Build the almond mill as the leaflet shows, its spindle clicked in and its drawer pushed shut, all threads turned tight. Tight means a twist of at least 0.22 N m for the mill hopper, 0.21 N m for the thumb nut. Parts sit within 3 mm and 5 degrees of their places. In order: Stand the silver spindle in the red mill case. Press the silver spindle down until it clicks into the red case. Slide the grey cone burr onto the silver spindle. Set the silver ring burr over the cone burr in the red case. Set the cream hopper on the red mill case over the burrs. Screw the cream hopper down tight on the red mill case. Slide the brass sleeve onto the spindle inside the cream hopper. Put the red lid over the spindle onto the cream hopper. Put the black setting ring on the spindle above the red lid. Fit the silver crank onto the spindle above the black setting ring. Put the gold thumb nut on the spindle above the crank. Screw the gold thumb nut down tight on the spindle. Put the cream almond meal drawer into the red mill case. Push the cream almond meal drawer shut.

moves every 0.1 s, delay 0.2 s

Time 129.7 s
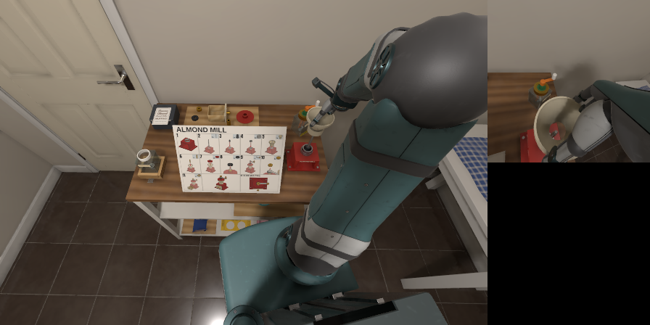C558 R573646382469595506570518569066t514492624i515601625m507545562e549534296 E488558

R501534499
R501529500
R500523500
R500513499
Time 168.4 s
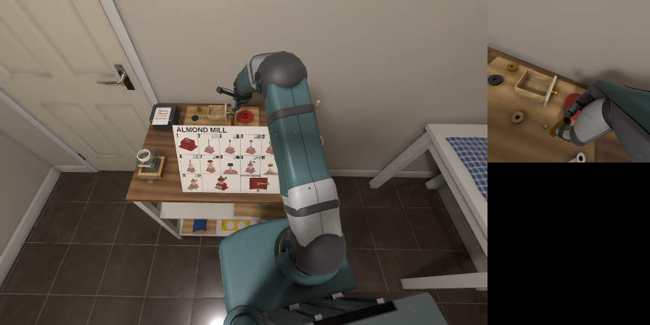C558 R495676423468593483526525593004t515534624i515563626m507544567e524563336 E488558

R543478479500507500500
R543478478499507500500
R543478479499508500500
R543478479499508500500
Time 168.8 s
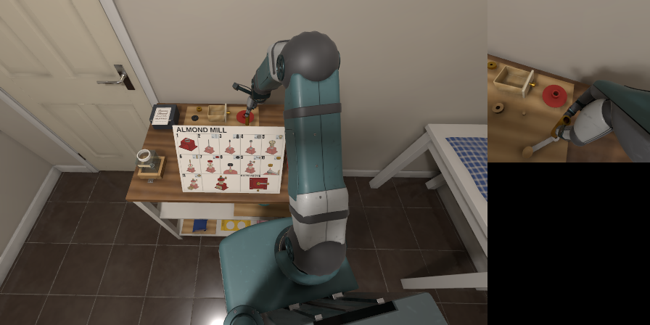C558 R513666413466593487535525590004t515534624i515563626m507544567e533550326 E488558

R543478479499508500500
R543478479499508500500
R543478479499509500500
R543478479500509500500
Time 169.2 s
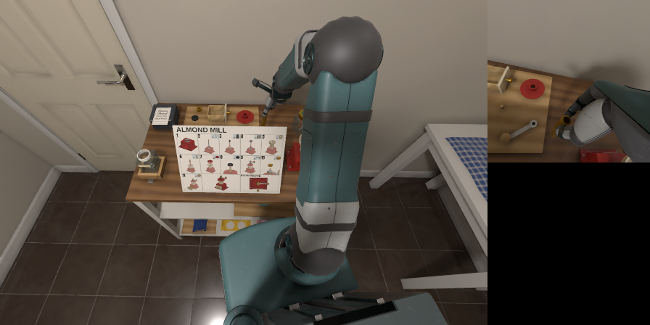C558 R531656404465593491546526585004t515534624i515563626m507544567e540542315 E488558

R544478479500509500500
R544478478499509500500
R543478479499510500500
R540480480500510500500
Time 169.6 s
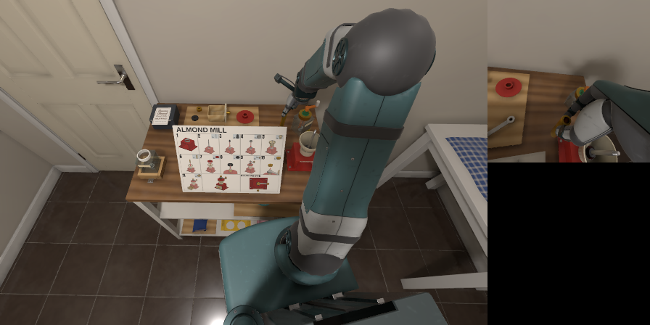C558 R549647395464593496558526578004t515534624i515563626m507544567e545536303 E488558

R537483482500509500500
R534487483499508500500
R530491486499507500500
R524499489500505500500
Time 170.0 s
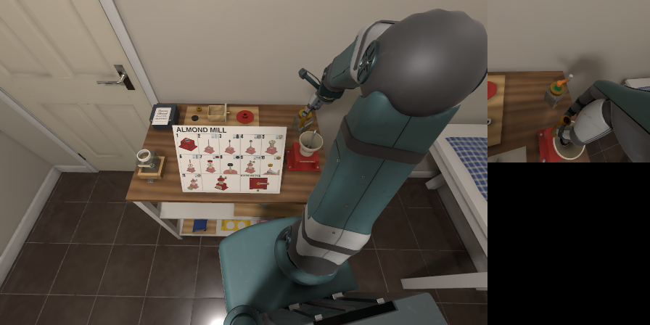C558 R565639387464593501568526568004t515534624i515563626m507544567e547532294 E488558

R517506491500504499500
R509506495
R504502499
hold
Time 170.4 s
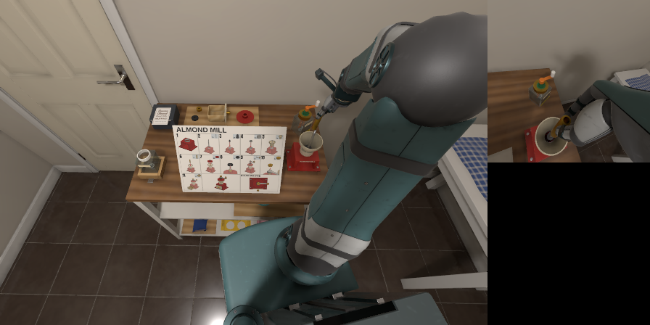C558 R573639383464593503573526563004t515534624i515563626m507544567e548532292 E488558

hold
hold
hold
R499501499502500499500
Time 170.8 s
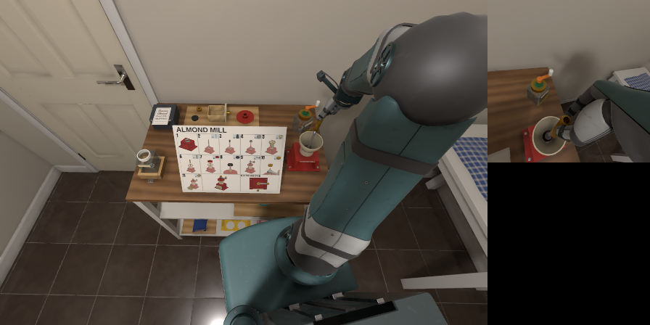C558 R574639382464593503573526563004t515534624i515563626m507544567e548532292 E488558

R498502497504500499500
R498503497503500499500
R499504499
R500505500
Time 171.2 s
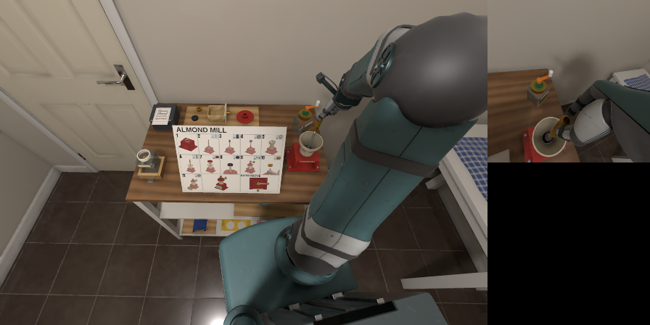C558 R573640382465594506574523564004t515534624i515563626m507544567e547532291 E488558

R500506500
R500508500
R500509500
R500509500
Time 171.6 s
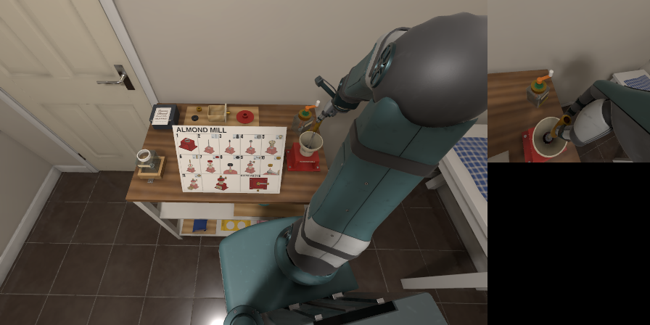C558 R573642382466594507574522564004t516534624i515562626m507544567e548532292 E488558

R500509499
R500511499
R500513500
R500517500
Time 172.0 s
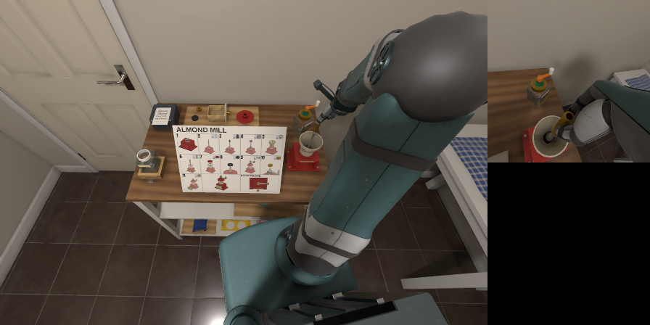C558 R573645382466594507574522564004t516534624i515562626m507544567e549533295 E488558

R500522500
R500526500
R500528500
R500528500
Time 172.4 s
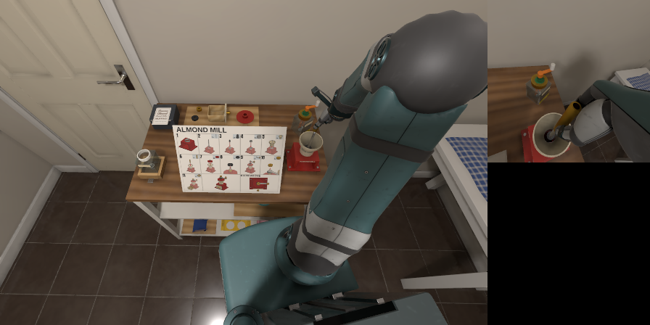C558 R573652382466594507574522564004t516534624i515562626m507544567e550534299 E488558

R500524500
R499519499
R500516499
R500513500
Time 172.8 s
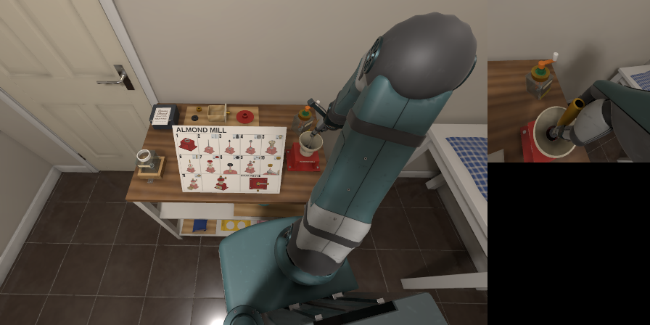C558 R573663382465594507574522564004t515534624i515562626m507544567e553538306 E488558

R499509500
hold
hold
hold
